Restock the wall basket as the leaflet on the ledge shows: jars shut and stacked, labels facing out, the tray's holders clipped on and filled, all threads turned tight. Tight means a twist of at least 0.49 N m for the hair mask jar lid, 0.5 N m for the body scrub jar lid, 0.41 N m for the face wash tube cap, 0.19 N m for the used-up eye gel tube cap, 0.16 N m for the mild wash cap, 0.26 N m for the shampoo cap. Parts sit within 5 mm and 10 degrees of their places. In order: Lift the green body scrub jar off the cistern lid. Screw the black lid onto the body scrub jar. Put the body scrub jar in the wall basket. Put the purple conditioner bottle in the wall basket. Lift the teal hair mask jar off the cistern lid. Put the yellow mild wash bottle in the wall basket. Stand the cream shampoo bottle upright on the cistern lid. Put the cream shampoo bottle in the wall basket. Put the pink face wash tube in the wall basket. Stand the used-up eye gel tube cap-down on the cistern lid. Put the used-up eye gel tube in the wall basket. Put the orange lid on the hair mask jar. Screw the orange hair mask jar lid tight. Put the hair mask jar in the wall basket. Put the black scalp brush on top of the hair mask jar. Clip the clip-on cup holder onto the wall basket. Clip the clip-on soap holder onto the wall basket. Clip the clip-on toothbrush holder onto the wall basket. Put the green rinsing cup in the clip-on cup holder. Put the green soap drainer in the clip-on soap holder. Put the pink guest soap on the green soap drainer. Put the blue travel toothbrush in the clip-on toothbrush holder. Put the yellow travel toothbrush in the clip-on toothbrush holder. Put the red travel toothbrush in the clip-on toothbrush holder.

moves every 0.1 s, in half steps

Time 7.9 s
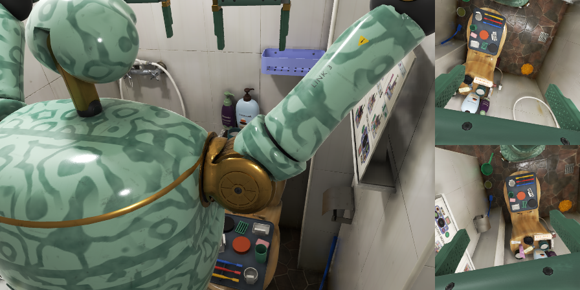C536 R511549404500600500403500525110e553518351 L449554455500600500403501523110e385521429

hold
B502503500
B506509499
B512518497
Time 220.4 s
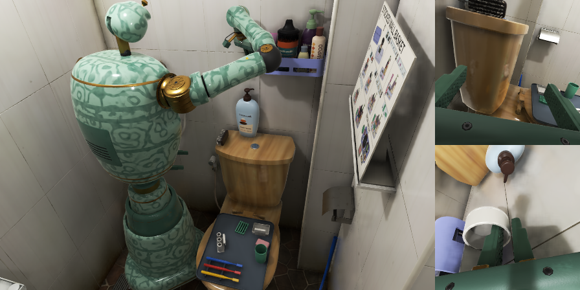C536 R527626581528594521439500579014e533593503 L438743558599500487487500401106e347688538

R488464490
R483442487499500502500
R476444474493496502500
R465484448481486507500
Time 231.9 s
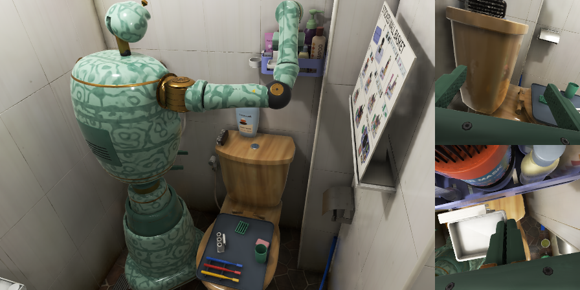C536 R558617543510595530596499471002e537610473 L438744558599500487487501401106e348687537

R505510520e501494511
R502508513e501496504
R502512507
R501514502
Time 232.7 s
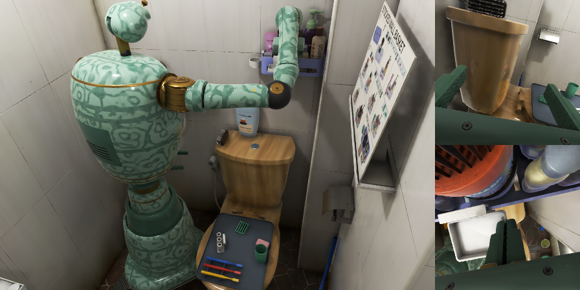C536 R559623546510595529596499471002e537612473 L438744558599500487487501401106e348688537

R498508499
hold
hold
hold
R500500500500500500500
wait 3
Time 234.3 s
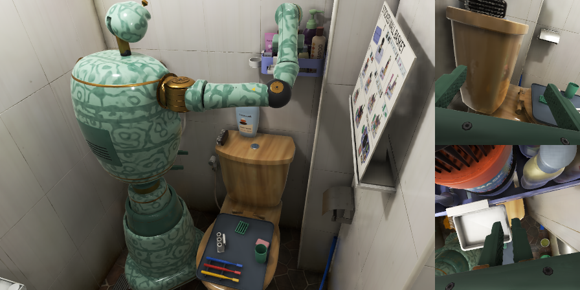C536 R558617544510595529596499471013e536610472 L438744558599500487487500401106e348688537

R481448465506506502500e493468467
R463494448509516505500
R451546438506526508500
R452584442497530510500
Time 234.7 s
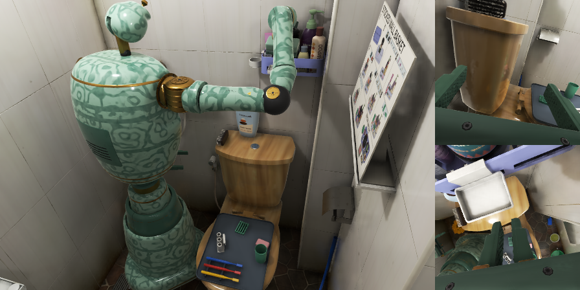C536 R550620533511594532590504457013e533608459 L438743558599500487487501401106e348688537

R457602454487528511540
R464612460480526511540
R467612461478524510540
R469612462477524508540
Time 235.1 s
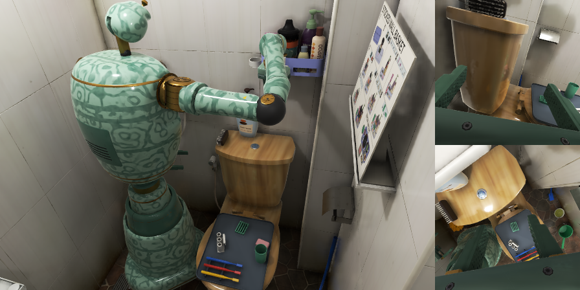C536 R544640525510598519582503442055e527609446 L438744558599500487487500401106e348688537

R471612464477524506540
R471612464478522504511
R471614464479520502500
R471612464482520499500
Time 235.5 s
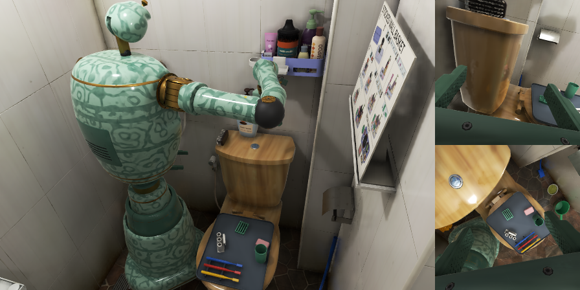C536 R537668516509600499569493428097e526610444 L438744558599500487487501401106e348688537

R469612464482520497500
R467610463484520497500
R465608463485518496500
R463606462488518492500
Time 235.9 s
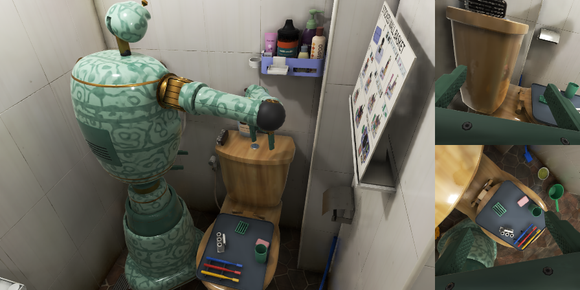C536 R529692508510598486558482420097e528614447 L438744558599500487487500401106e348687537

R459606463490516491500
R457602463495516490500
R453600461497516489500
R449598460499514487500
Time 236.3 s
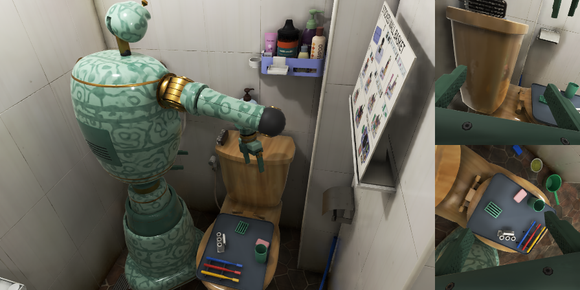C536 R520714500516597480546475415097e529622451 L438744558599500487487500401106e348687537

R445594459502514486500
R441592460506514485500e496554520
R439590459508514486500
R436588461513514485500
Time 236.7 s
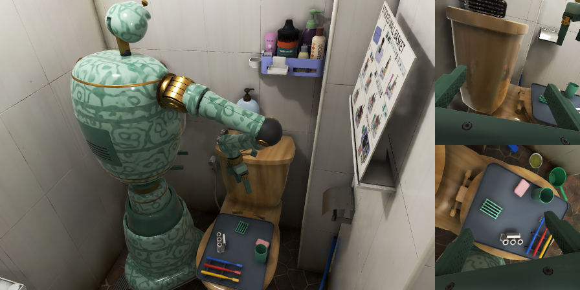C536 R507734491524596482534475409097e528634455 L438744558599500487487500401106e348688537

R433586460515512485500
R431584459514512487500
R433584458516514488500
R431584457518514489500
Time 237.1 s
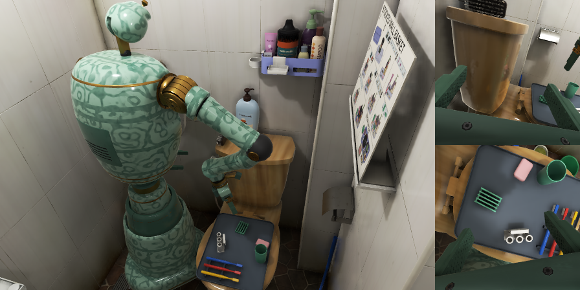C536 R492753482531594490522483404097e521651457 L438744558599500487487500401106e348688537

R431582457517514490500
R432584455517514490500
R437582457517514492500
R441578460516514494500
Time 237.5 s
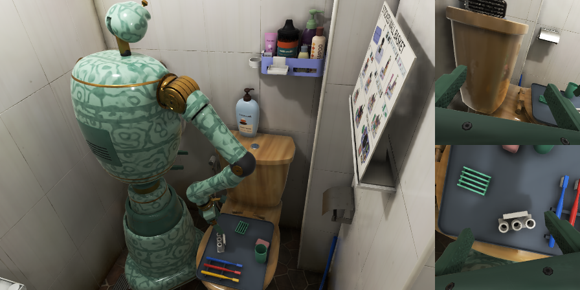C536 R478771473537593498511494401097e507666456 L438744558599500487487501401106e348688537

R452564465513512498500e443546504
R467544476509508498500
R483524487
R493510494
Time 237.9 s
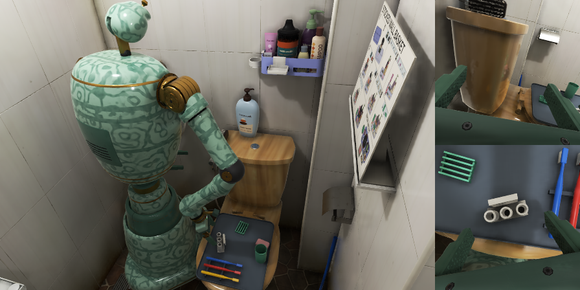C536 R472780469538592502505500400097e497674457 L438744558599500487487501401106e348688537

R499502498500500500500
hold
hold
R505512504
R511526505
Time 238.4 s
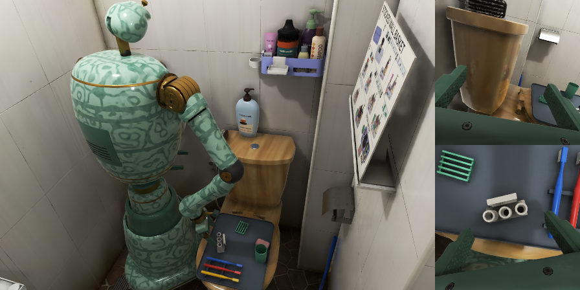C536 R472780469538592502505500400097e497674457 L438743558599500487487501401106e348688537

R513534506
R515538504499498502500
R516538503
R514534502
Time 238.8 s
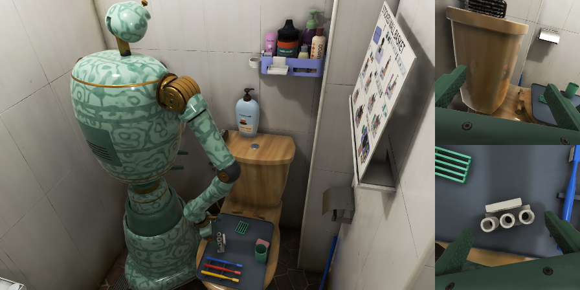C536 R475789470538593502506500400097e494678461 L438743558599500487487501401106e348688537

R512526501
R508520500
R504510501
hold
